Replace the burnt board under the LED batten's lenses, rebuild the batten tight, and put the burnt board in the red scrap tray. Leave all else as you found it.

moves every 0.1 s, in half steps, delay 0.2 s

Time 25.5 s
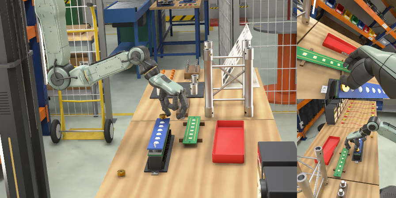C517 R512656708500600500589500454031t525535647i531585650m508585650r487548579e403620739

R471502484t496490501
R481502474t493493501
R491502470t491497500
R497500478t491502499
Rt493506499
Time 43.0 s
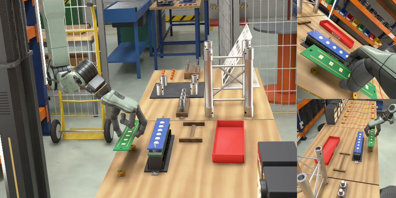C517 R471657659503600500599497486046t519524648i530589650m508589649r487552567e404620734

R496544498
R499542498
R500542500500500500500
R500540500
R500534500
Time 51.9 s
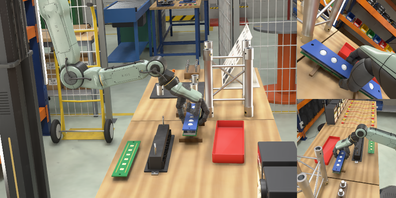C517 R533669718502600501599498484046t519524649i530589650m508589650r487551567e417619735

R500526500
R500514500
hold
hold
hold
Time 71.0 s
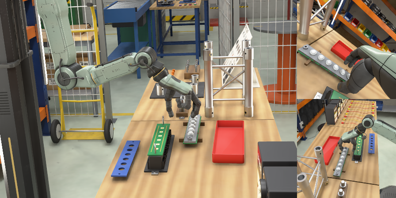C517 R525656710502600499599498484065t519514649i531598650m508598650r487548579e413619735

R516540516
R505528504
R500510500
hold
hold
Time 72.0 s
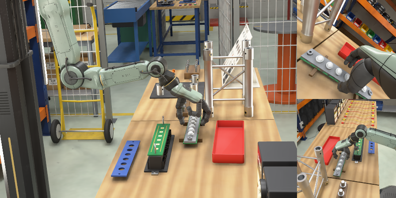C517 R533669718502600500599498484061t519516649i531596650m508596650r487548579e418619735

Rt500510500i500490500m500494500
Rt500497500i500498500m500499499
Rt501505498i499498499m500496498r500500499
Rt501508498i499498499m500495498r500500497
Rt501511498i499496499m500494499r500500496
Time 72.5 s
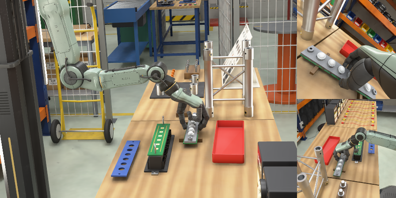C517 R533673718502600500599498484042t519524649i531584650m508585650r487548579e417619736

R500498500t501511499i500495499
R500494500i500494499m500493499r500500497
R500488500t501512498i499493499r500501497
R500484500t501513498m499493498r500501497
R500480500t501515497m499493498r500501497
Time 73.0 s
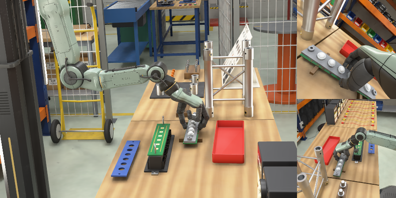C517 R533673718502600500599498484040t520526649i531584650m508584650r487548575e417619736

R500476500
R500472500t501517496i500492498m500492497r500501498
R500468500
R500454500t501518496i499491498m500491497r500501498
R497440495t501519496i499491498m500490497r500501498
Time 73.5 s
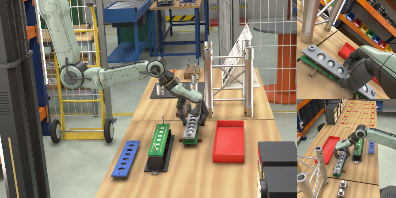C517 R533666718503600500599497484039t520526649i531584650m508584650r487550571e418619735

R485434479
R469438460
R454462439
R445486426500498500500
R439498421
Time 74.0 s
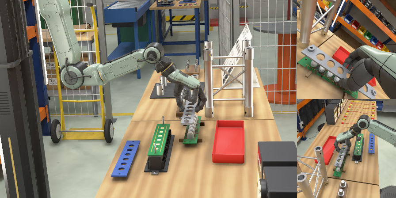C517 R529650712503600500599497484039t520526649i531584650m509584650r487551568e417619734

R438500419
R438502419500498503500
R440500420
R440500420
R441502424498498501500
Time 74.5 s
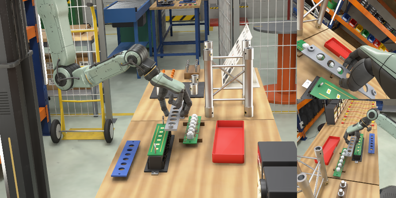C517 R512650690503600500599497486039t520526649i531584650m509584650r487551568e411619733

R453508440
R469514460
R487512482
hold
hold
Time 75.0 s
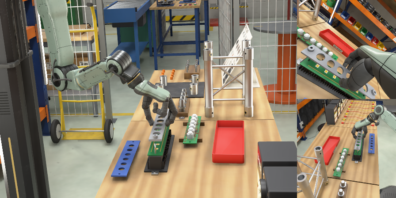C517 R500652674503600500599497487039t520526649i531584650m509584650r487551568e409619731

R500498500
hold
R500502500499500498500
R501506502496500498500
R501508502496500498500
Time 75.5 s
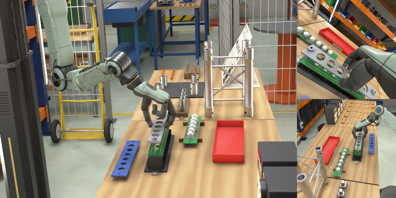C517 R500652673503600499599497487039t520526649i531584650m509584650r487551568e409619731

R500508500
R500510500
R500510500
R498506501
hold
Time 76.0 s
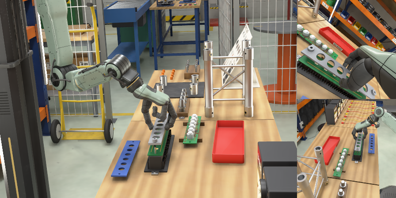C517 R500655674504600498599496487039t520526649i531584650m509584650r487551568e408620733

hold
hold
R502504499501500504500
R504510499501500509500
R504512499
R501512502
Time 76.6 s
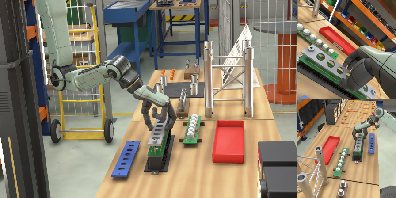C517 R500656673502600498599498487039t520526649i531584650m509584650r487551568e409619732

R500508500
R500506500
hold
hold
hold
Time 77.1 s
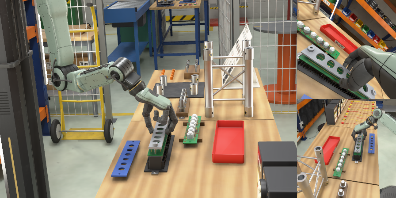C517 R500659674500600498599500487039t520526649i531583650m509583650r487551568e409619732

R498506501500500497500
R497514500500500493500
R497518500
R498516501
R500510500
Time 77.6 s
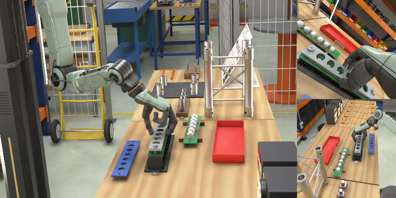C517 R500661674503600498599497487039t520526649i531583650m509583650r487551568e408620733

R500506500
hold
R500502500
R500500500
hold
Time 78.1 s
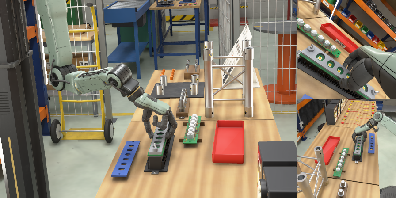C517 R500663674503600498599497487039t520526649i531583650m509583650r487551568e407620734

Rt501515497i499493498m499493498r500500499
R500502500t500505499i500498499m500498499
Rt500499500i500501500m500501500r500500501
Rr500500501
Rt500499500i500501500
R500500500i500501500m500501500
R500494500t500497500i500503500m500503500
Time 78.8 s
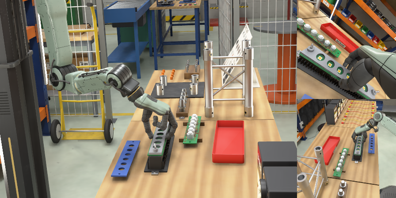C517 R500663674503600498599497487043t519524649i531585650m509585650r487551569e407620733

R503474500t500494500i500506500m500508500r500499503
R511456505t500495500m500506500r500499506
R541464520t500499500r500498508
R573486534r500499506
R585506543t500502500r500499505
R580516546501502502500
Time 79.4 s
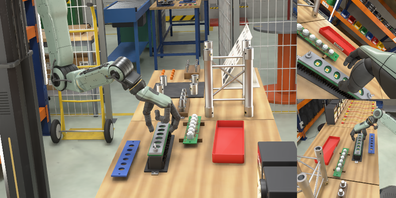C517 R506656676503600498599497487054t519519649i531591650m509592650r487549576e412619731

R569524552
R559528552503504500500
R548528544503504500500
R537524535501502502500
R521516519
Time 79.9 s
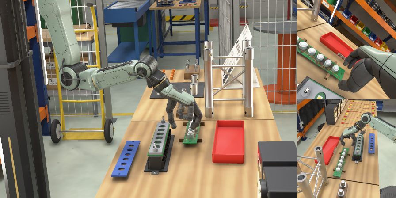C517 R525662690501600499599499485052t519521649i531592650m509592650r487549579e420618730

R507504507502500499500
hold
hold
R497518500t500502500i500498500m499497499
R497534500t500505500i500495500m499494499
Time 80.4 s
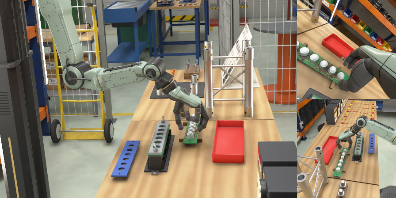C517 R529664693500600500599500484052t519521649i531592650m509592650r487549579e421618730

R497532500t500508500i500492500m500491500
R500518500t500510500i500490500m500490500
R500508500t500511500i500489500m500489500
Rt500510500i500489500m500489500
Rt500510500i499495500m500495500
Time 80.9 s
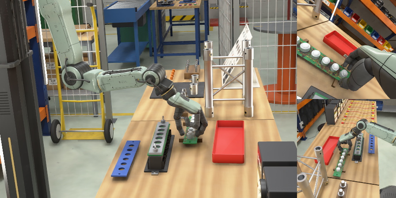C517 R529670693500600500599500484033t520530649i531582650m508581650r487549579e421618730

Rt500503500i499495500m500495500
Rt500501499i499498499m500499499
Rt501505498i499496499m500496498r500500498
Rt501511496i499495498m500495497r500500496
Rt501512496
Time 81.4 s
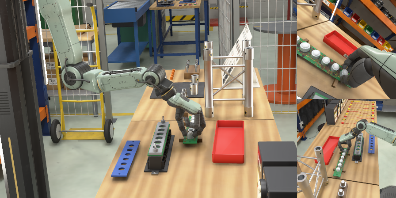C517 R529670693500600500599500484020t519535649i531574650m508574650r487549579e421618730

R500492500t501512497i500493498m500494498r500500497
R499482498r500500497
R496464491r500500497
R491450477r500500497
R479458446i498495499r500501497
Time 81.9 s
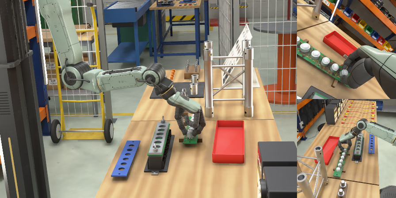C517 R528668693500600500599500484018t520537648i531573650m508573649r487549574e421618730

R466476418
R460488406501498502500i499494498r500501497
R460490403
R460488403500498500500
R460486406r500502499
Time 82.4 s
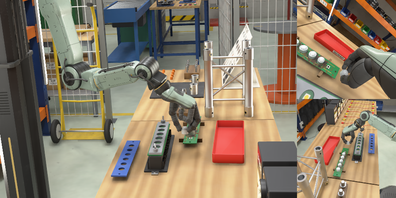C517 R521660674500600501599500485018t520537648i531573650m508573649r487550569e422617723

R458488410498498501500
R452490419
R442498446
R435504475
R439506497
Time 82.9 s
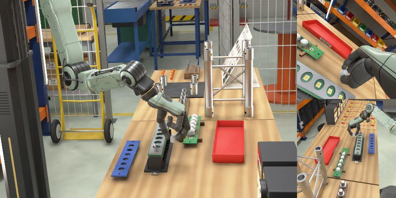C517 R509657650500600500599500487018t520537648i531573650m508573649r487552568e423615713

R450506506
R472504505
hold
hold
R502500499
